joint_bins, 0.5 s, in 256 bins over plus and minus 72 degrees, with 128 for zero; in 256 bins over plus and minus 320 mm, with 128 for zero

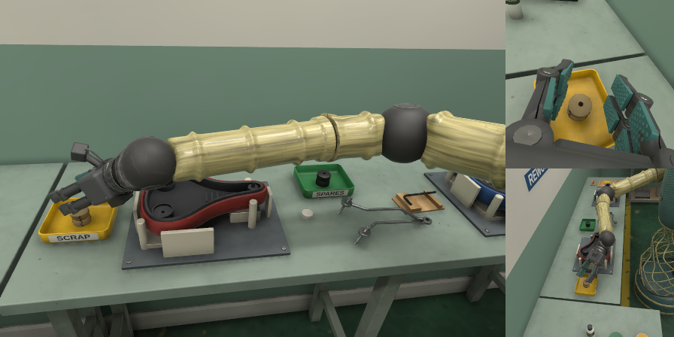R joints 76 -10 89 82 31 51 59, 697 539 70, 53 65 -55, 77 -64 -1, 52. Torso joints 595. Camera 87 383 511, 78 -27 -56, -30 -95 5

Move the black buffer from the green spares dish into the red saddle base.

141 136 135 139 155 147 121 119 127
